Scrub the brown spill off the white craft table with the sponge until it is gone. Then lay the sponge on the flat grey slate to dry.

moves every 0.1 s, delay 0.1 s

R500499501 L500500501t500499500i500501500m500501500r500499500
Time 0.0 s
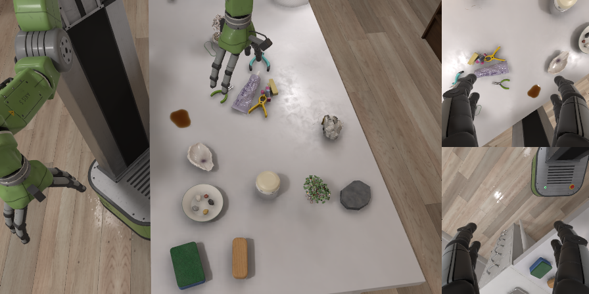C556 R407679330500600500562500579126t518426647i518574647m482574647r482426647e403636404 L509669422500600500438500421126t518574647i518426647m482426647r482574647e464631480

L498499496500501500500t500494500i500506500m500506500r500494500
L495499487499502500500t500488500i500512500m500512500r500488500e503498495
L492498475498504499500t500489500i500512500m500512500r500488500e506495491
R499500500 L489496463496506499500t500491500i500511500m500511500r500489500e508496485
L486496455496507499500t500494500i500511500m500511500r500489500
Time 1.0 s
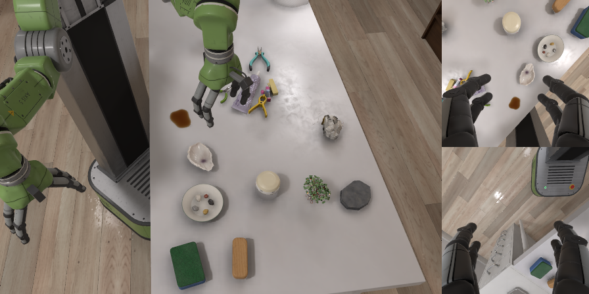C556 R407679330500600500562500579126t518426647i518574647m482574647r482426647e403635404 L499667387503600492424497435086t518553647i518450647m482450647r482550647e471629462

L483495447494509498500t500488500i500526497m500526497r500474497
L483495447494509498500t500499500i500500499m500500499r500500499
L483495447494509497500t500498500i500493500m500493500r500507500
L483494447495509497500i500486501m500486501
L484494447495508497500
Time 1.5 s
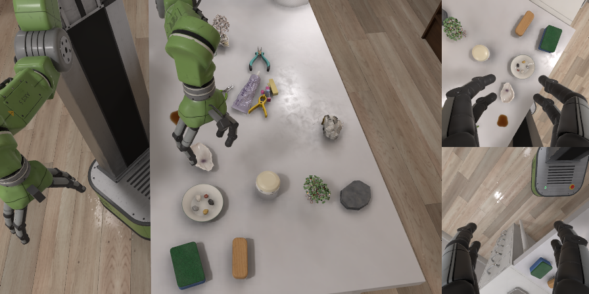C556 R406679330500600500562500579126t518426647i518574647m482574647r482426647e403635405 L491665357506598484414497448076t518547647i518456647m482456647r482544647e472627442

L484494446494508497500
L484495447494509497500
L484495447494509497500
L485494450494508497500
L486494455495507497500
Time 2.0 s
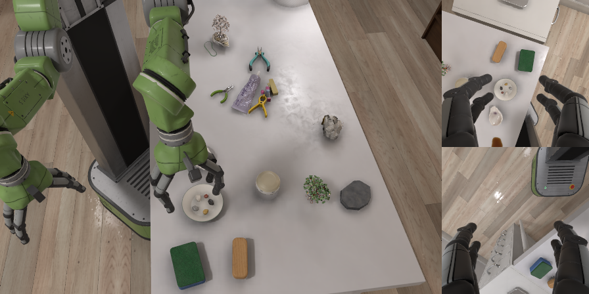C556 R406679330500600500562500579126t518426647i518574647m482574647r482426647e403635405 L483663328508597476407499462079t518547647i518452647m482452647r482548647e470617421

L488495464496506498500
L492496474496504498500
L496498486
L498499496498501500500
L500499501
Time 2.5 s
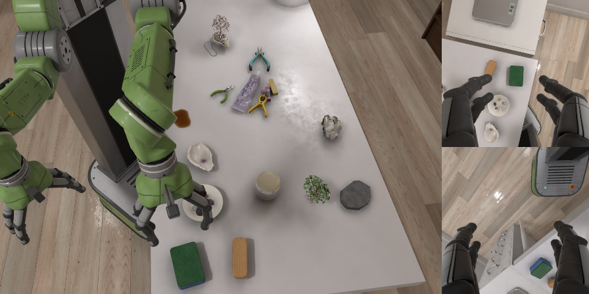C556 R406679330500600500562500579126t518426647i518574647m482574647r482426647e403635405 L479661313510595472405500469079t518547647i518452647m482452647r482548647e468607408

hold
hold
hold
hold
L500499502
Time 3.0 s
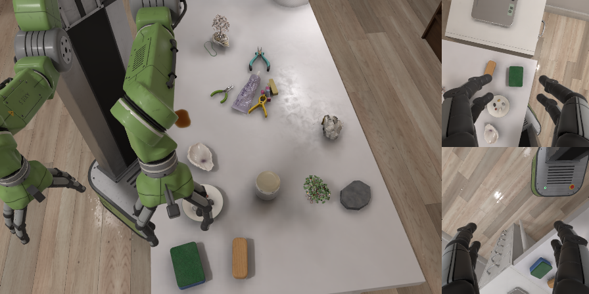C556 R406679330500600500562500579126t518426647i518574647m482574647r482426647e403635405 L479661313509595471405500470079t518547647i518452647m482452647r482548647e468607408

hold
hold
hold
R500501501e500503499 L499500502e500505500
R500506501e500508499 L499505502e500509500
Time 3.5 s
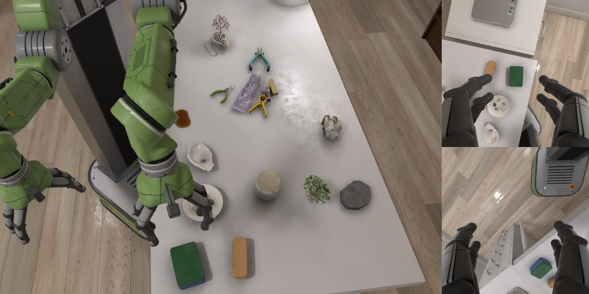C556 R406679330500600500562500579126t518426647i518574647m482574647r482426647e403635405 L479661313509595471405500470079t518547647i518452647m482452647r482548647e468607408

R500512502e500514499 L500513502e500514500
R500518501e500519499 L500518501e500517499
R500524501e500523500 L500524501e500522500
R500527501e500525500 L500526501e500524500
R500525502e500525500 L500525502e500524500
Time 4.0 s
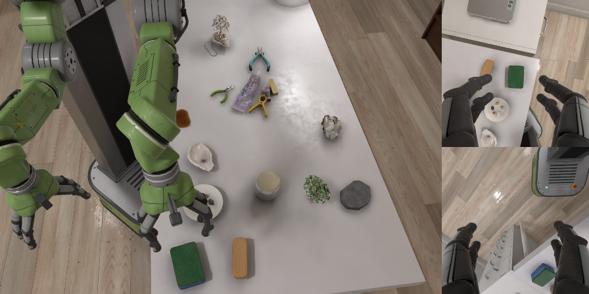C556 R406689330500600500562500579126t518426647i518574647m482574647r482426647e403643405 L479671313509595471405500470079t518547647i518452647m482452647r482548647e468615408

R500522501e500524499 L500521502e500522500
R500521501e500523499 L500521502e500522500
R500521501e500523499 L500521502e500521500
R500520501e500522499 L500520501e500521499
R500520501e500522499 L500520501e500521499
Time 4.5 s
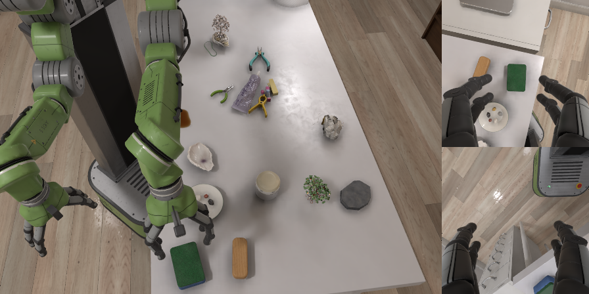C556 R407701330500600500562500579126t518426647i518574647m482574647r482426647e403656405 L479684313509595471405500470079t518547647i518452647m482452647r482548647e468628409

R500523502e500523500 L500522501e500522500
R500522501e500523500 L499523502e500522500
R500521501e500522499 L499521502e500521500
R500518501e500520499 L500518501e500520500
R499514501e500518499 L500514501e500518499
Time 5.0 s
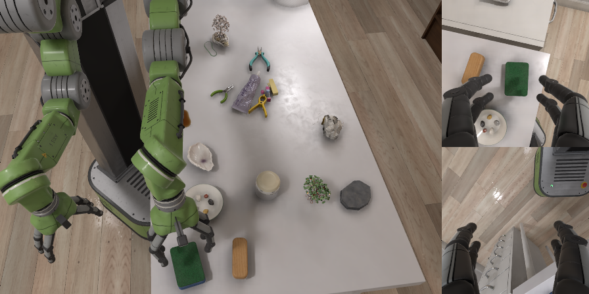C556 R407713330500600500562500579126t518426647i518574647m482574647r482426647e403668405 L479696313509595471405500470079t518547647i518452647m482452647r482548647e468640409

R499508501e500512499 L500508502e500512499
hold
R500500502 L500499501
hold
hold
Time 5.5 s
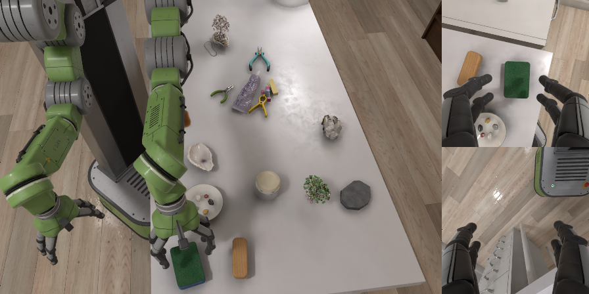C556 R406716330500600500562500579126t518426647i518574647m482574647r482426647e403673405 L479699313509595471405500470079t518547647i518452647m482452647r482548647e468645408

hold
L499506502500501500500
L498513503
L498522502499502499500
L498526500
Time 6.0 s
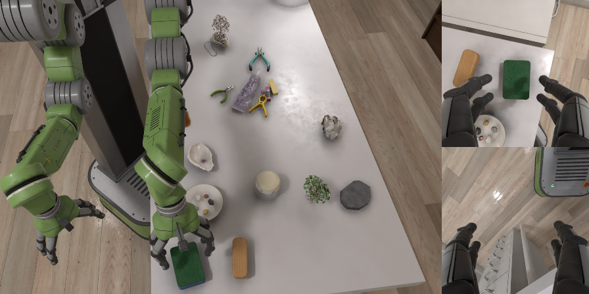C556 R406716330500600500562500579126t518426647i518574647m482574647r482426647e403673405 L478703313509595471404500471079t518547647i518452647m482452647r482548647e468646409

L499526498
L501522495t500498500i500503500m500503500r500497500
L502518495t500492500i500508500m500508500r500492500
L502513497t500489500i500512500m500512500r500488500
L501507499t500490499i500512500m500512500r500488500
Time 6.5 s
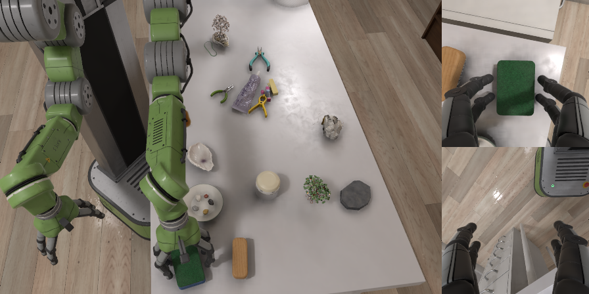C556 R406716330500600500562500579126t518426647i518574647m482574647r482426647e403673405 L479715311509595470404501472070t518543647i518457647m482457647r482544647e468647407

Lt500489499i500512500m500512500r500488500
Lt500488500i500512500m500512500r500488500
Lt500498500i500502500m500502500r500498500
Lt500495499i500508498m500508498r500492498
Lt500493498i500511498m500511498r500489498
